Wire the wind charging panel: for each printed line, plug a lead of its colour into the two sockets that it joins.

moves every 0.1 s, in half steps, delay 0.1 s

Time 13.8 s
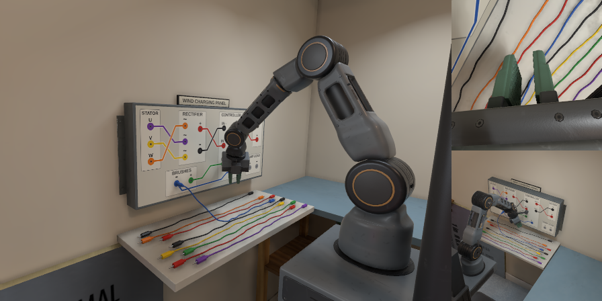C508 R510563476500591542600500499018e557466407

R572532557500538500500
R572534555500538500500
R572534555502540498500
R572536553502538498500
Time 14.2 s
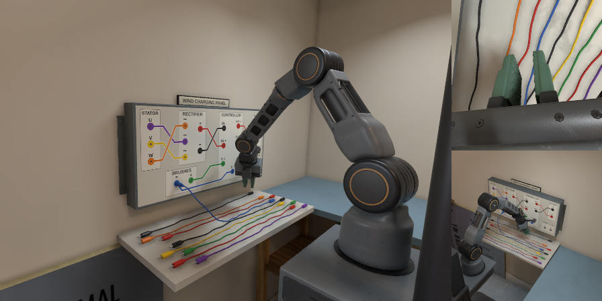C508 R527571490514591539594500466018e558471417

R568536553502538500500
R568538551500538500500
R566538549500536500500
R557534546502532500500
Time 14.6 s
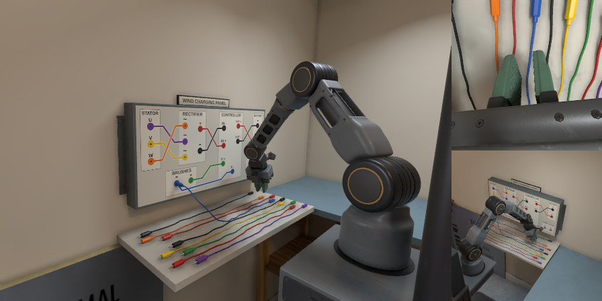C508 R540578499523591534583500444018e559476425

R546526537502528500500
R526516521
R509506507500504498500
hold
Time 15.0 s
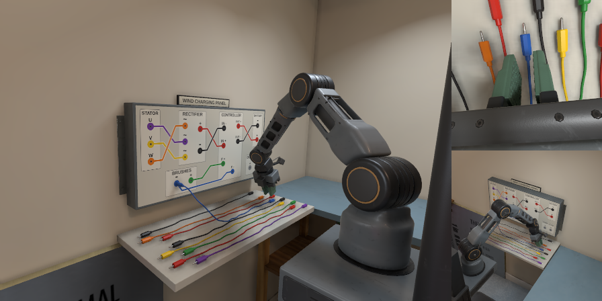C508 R548583506529591531573500432018e561481433

R498498498500500500500
hold
R502502500
R505520508500506500500
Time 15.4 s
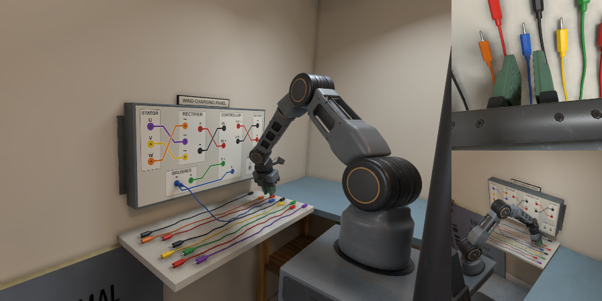C508 R548583506529591530573500431018e561482433

R509538511500510500500
R507540511500508500500
R505532506
R502524502
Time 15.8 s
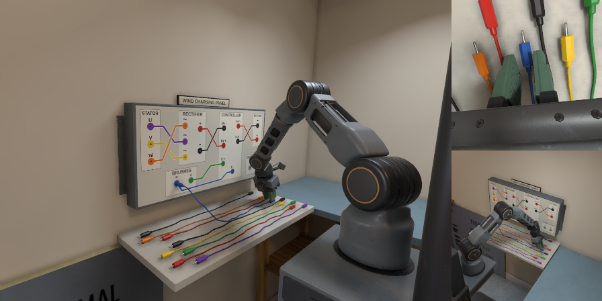C508 R550590508530591529569500428018e560486437

R502520502
R500510502
hold
hold
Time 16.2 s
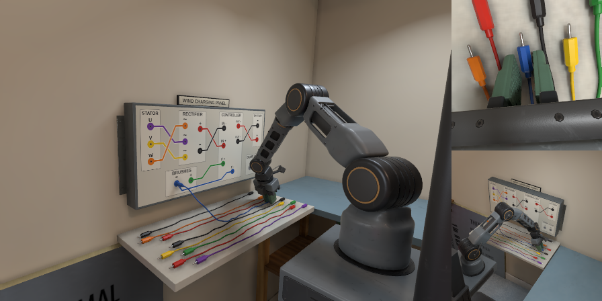C508 R550593508530591529569500428018e559488438

hold
R500504500500500500483
hold
hold
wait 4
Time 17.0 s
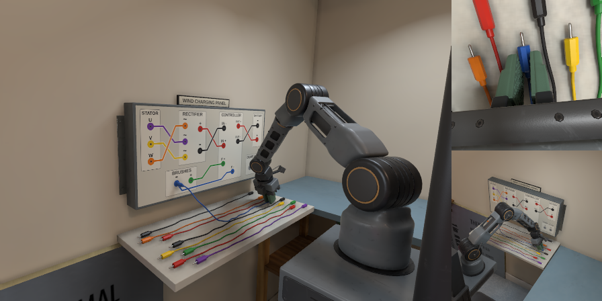C508 R550593508530591529569501428012e559488438

hold
R495476494
R487450487498494500500
R469442477498482502500
R456454468496470502500
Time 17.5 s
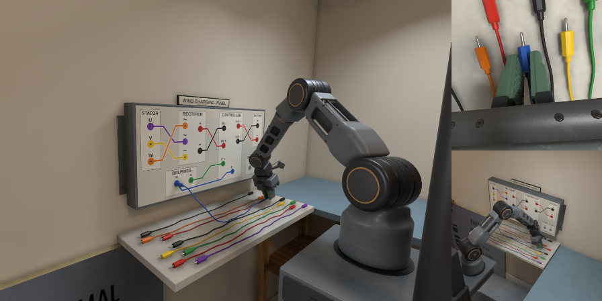C508 R547585506528591530573500432012e560482433

R450462467494464503500
R454466469492464503500
R461472472494464503500
R467478477496464502500
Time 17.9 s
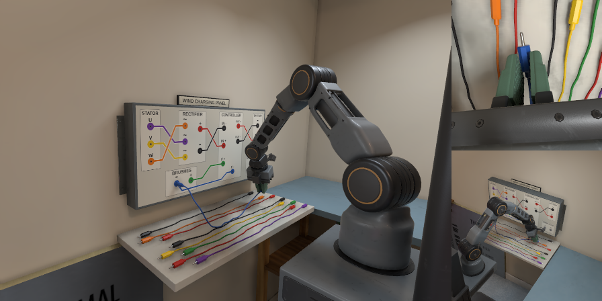C508 R538578499519593532587499451012e559477428

R474484485498464502500
R481488492502464500500
R489494495504464500500
R492496499504464500500
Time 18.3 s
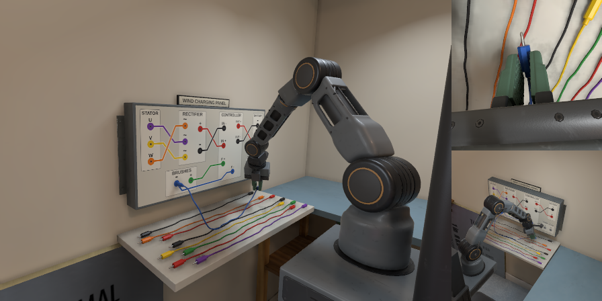C508 R533575496509593536597500476012e560473423

R494498499504464500500
R494498499504464500500
R490492497502464500500
R485488496502464500500
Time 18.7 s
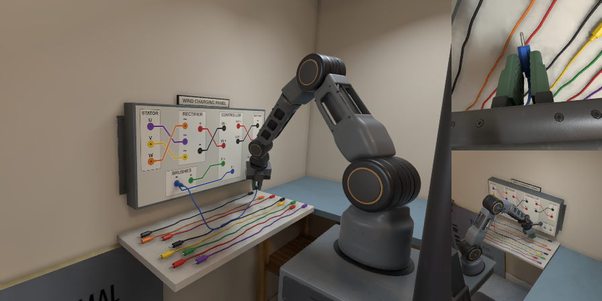C508 R531574496499592540600500503012e562471421

R481486492502462500500
R479484488502462500500
R474480487502464500500
R472478485500464500500
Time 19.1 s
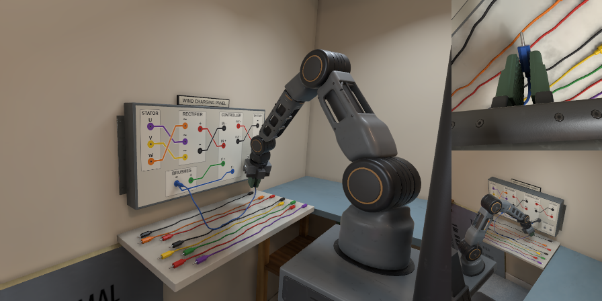C508 R527571494488591540596500530012e564469419

R470476483500462502500
R472476483500462502500
R472474483500462500500
R470474483500464500500
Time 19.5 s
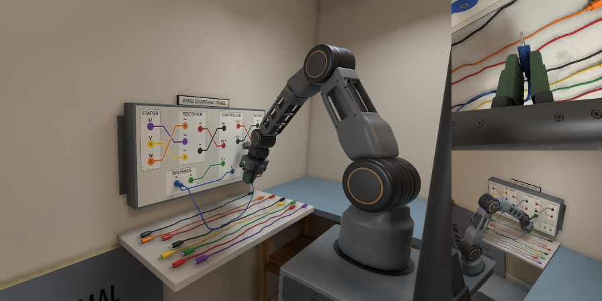C508 R521566491477591536584500554012e565467416

R474478485500468500500
R481484488500474500500
R489490493500484500500
hold
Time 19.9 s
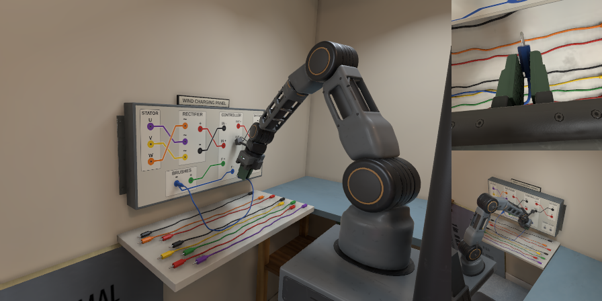C508 R516561488470590530570500571012e566466413

hold
hold
R497492512
R494484523500498500500
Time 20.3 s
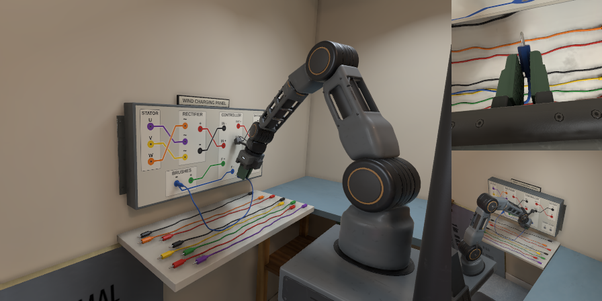C508 R516561488469590530570500572012e566466413

R493486525
R494490521500498500500
R494496515
R491500511
